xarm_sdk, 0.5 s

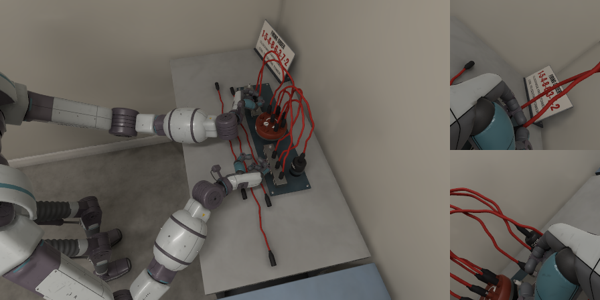R 841 -226 918, 67 70 -24, 70 -71 -13, 8, tips 24 38 133, 26 78 135, 9 54 93. L 1014 18 928, 97 -5 -24, -1 -99 15, 0, tips 24 -47 133, 27 -72 136, 9 -56 78. Base. Camera 491 -655 1835, 24 47 -85, 89 -46 0
right.set_servo_cartesian([840.8, -226.4, 917.5, -152.6, -74.2, 17.9])
right.set_gripper_position(59)
right.move_thumb(23.8, 37.8, 133.1)
right.move_index(26.2, 78.5, 134.9)
right.move_middle(8.5, 54.5, 93.2)
left.set_servo_cartesian([1013.8, 18.1, 927.7, 148.8, -73.5, 29.3])
left.set_gripper_position(0)
left.move_thumb(23.6, -46.7, 133.1)
left.move_index(26.8, -72.0, 135.8)
left.move_middle(8.7, -55.7, 77.7)
base.move(0.0, 0.0, 0.0)

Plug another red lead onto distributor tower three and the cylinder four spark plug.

right.set_servo_cartesian([840.8, -226.4, 917.3, -152.6, -74.2, 17.9])
right.move_thumb(23.8, 37.9, 133.1)
right.move_index(26.2, 79.0, 135.0)
left.set_servo_cartesian([1017.1, 17.6, 920.5, 162.4, -68.0, 16.5])
left.set_gripper_position(1)
left.move_thumb(25.3, -52.9, 130.1)
left.move_index(27.8, -64.0, 131.8)
left.move_middle(8.7, -55.7, 78.7)
base.move(0.0, 0.1, 0.0)
